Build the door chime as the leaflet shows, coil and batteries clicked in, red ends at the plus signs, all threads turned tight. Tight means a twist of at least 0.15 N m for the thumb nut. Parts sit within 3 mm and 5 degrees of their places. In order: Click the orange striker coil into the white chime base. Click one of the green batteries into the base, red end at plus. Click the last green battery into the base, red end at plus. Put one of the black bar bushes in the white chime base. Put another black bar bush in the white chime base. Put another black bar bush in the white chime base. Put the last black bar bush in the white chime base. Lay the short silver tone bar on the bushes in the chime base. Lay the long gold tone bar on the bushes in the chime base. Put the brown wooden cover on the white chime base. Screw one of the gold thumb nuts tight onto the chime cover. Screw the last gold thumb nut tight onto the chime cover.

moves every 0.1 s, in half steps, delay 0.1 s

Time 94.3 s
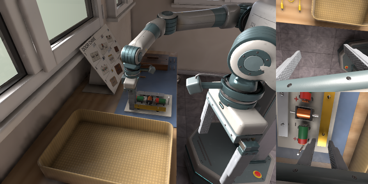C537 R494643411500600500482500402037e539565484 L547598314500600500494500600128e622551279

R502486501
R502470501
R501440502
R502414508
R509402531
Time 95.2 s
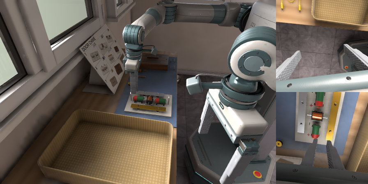C537 R498625426499600500482500402027e537553499 L548598314500600500494500600128e622551279

R539502639e511490642
R540506641e516496637
R540506641e523500633
R540508641e531502633
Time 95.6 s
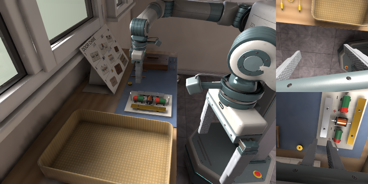C537 R503625445499600500482500402027e540552523 L547597314500600500494500600128e622551279

R540510641
R539508639
R539506639
R540506641
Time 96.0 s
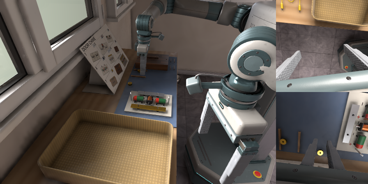C537 R510627470499600500482500402027e547552545 L547598314500600500494500600128e622552279

R540506641
R541508640
R541508638e572506607
R539508639e580504606
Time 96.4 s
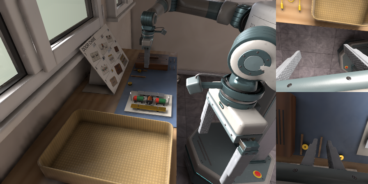C537 R515628490499600500482500402027e558554564 L547598314500600500494500600128e622552279

R539506639
R539506639
R538506637
R536506627
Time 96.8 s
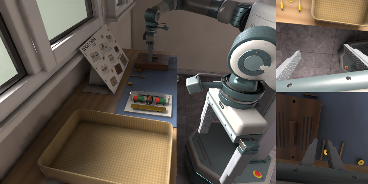C537 R521629512499600500482500402027e572555581 L548598314500600500494500600128e622552279

R531506612499500498500
R525504589
R518504565
R513502540
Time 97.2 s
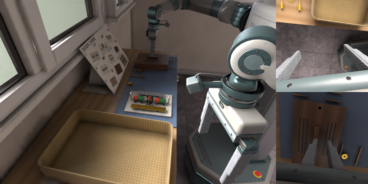C537 R525630528500600499482499402027e584557590 L548597314500600500494500600128e622552279

R508500521502500499500
hold
hold
hold
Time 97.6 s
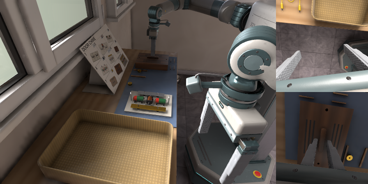C537 R526631531500600500482500402027e586557591 L547598314500600500494500600128e622552279

hold
hold
R502498499
R501498498
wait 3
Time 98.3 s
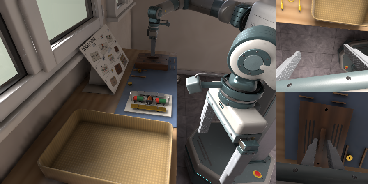C537 R526631530500600500482500402027e586557591 L547598314500600500494500600128e622552279

hold
R502512501e498500499
R502526501e498502499
R501536502
R501538502
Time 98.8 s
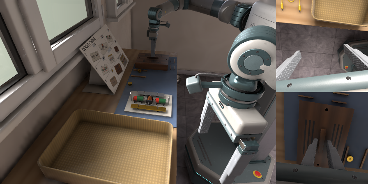C537 R526634530500600500482500402027e585558591 L548598314500600500494500600128e622552279

R501526502
hold
hold
R502500499500500500473
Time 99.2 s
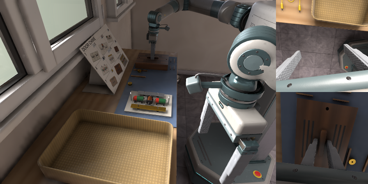C537 R526637531500600500482500402027e585559591 L547597314500600500494500600128e622552279

hold
hold
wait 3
R502486501
R502468499
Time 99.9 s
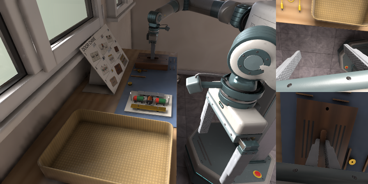C537 R526637531500600500482500402016e585559591 L547598314500600500494500600128e622552279

R501434496
R499410482
R497414445
R492434405
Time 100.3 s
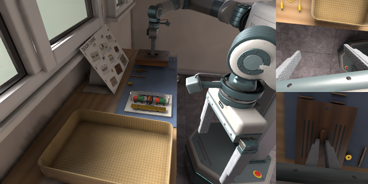C537 R526626528500600500482500402016e584555590 L548597314500600500494500600128e622552279

R490460374e414474431
R487476358e406472418
R487486352
R489490351
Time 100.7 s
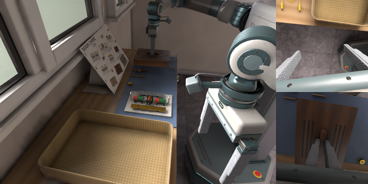C537 R523621503500600501482501402016e570551578 L547598314500600500494500600128e622552279

R489490351
R487490352
R487488352e421484383
R487488352
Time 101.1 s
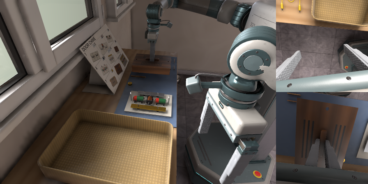C537 R521620479501600501482501402016e555549560 L547598314500600500494500600128e622552279

R487488352
R487488352
R487490352
R487490352
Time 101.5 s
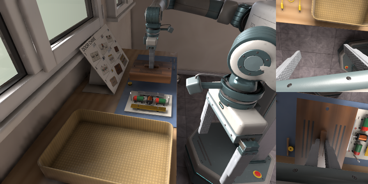C537 R519618458501600501482501402016e545547539 L547598314500600500494500600128e622552279

R488490354e462492359
R488488354
R488488362
R491492374
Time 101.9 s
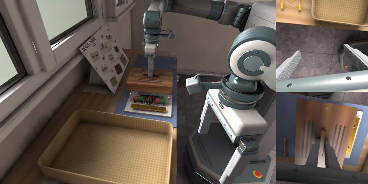C537 R516617434501600501482501402016e539546516 L547598314500600500494500600128e622552279

R493504408
R496514443
R499514475
hold
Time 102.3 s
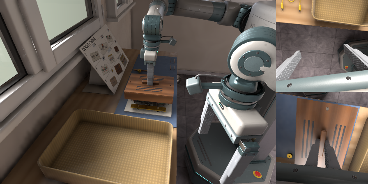C537 R515619422501600500482501402016e538547504 L547598314500600500494500600128e622552279

R502502499
hold
hold
hold
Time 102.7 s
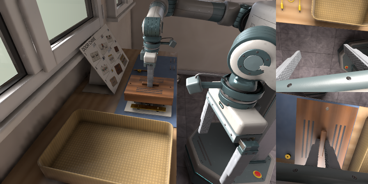C537 R515619421500600500482500402016e538547504 L547598314500600500494500600128e622552279

R501510504
R501524504
R503540503
R502550501
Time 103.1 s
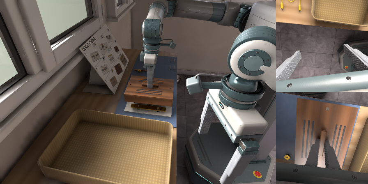C537 R515624422500600500482500402016e538549504 L548598314500600500494500600128e622552279

R502552501
R502548501
R502544501
R502542501
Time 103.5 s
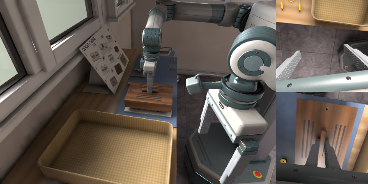C537 R515631421500600500482500402016e537554503 L547598314500600500494500600128e622552279

R502530501
hold
hold
hold
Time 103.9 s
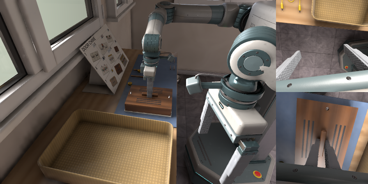C537 R515635422500600500482500402016e537557503 L548598314500600500494500600128e622552279

hold
hold
R501498504
hold
hold
R503500503500500500512
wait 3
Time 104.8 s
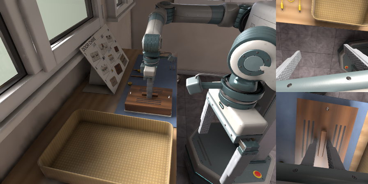C537 R515635422500600500482500402028e537557504 L547598314500600500494500600128e622552279

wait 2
R501486502
R501470502
R499442504
R495422512
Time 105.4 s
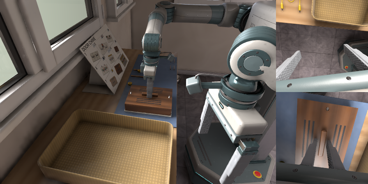C537 R515632422500600500482500402028e537555504 L547598314500600500494500600128e622552279

R478434539
R458460572
R443498599e505500571
R434520612500500500510
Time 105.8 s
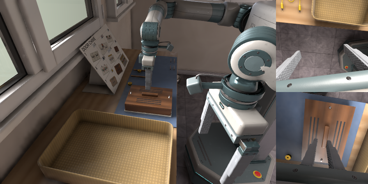C537 R510624430500600500482500402028e538551511 L548598314500600500494500600128e622552279

R433534616
R431538615
R431540615
R434540612
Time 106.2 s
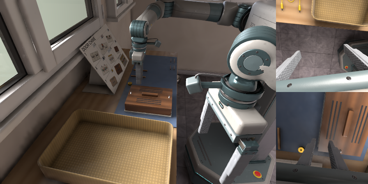C537 R500629446500600500482500402038e540555523 L547598314500600500494500600128e622552279

R439546602
R452554586
R468552557
R484544532
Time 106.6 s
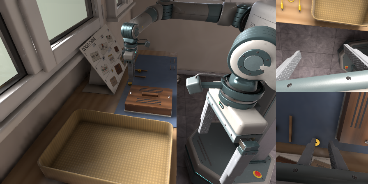C537 R490637462501600500482500402038e541560530 L547598314500600500494500600128e622552279

R496526514
R500512506
hold
hold
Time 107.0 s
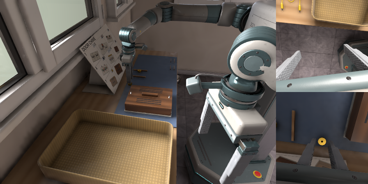C537 R489642465500600500482500402038e541562531 L548598314500600500494500600128e622552279

hold
R502510501
R502522501
R502532501
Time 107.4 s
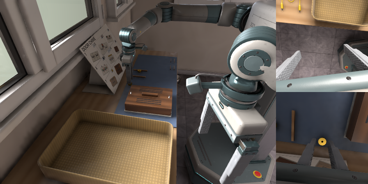C537 R489643465500600500482500402038e541563531 L548598314500600500494500600128e622552279

R501532502
R501522502
hold
hold
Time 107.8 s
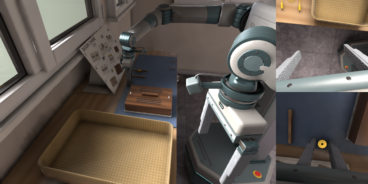C537 R489648465500600500482500402038e541565530 L547598314500600500494500600128e622552279

R502500501500500500463
hold
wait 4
R502488501
R502474501
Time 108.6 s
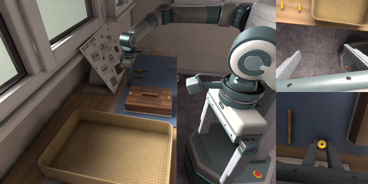C537 R489648465500600500482500402025e541565530 L547598314500600500494500600128e622552279

R502448499
R503424495498498501500
R503414468498488501500
R507420436500478500500e490454449
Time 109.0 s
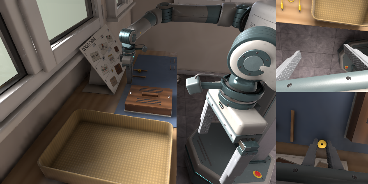C537 R489638463500600500484500401025e541560531 L548598314500600500494500600128e622552279

R508438404500466500500
R511456385500460500500
R513466376500456500500
R514472373501456502500
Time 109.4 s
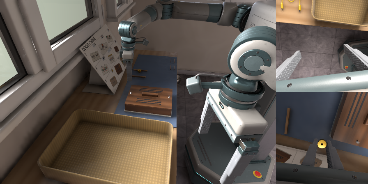C537 R490629446501600500504500400025e538555517 L547598314500600500494500600128e622552279

R513476382499458502500
R512482395499464502500
R509496427498474501500
R506510457500484500500
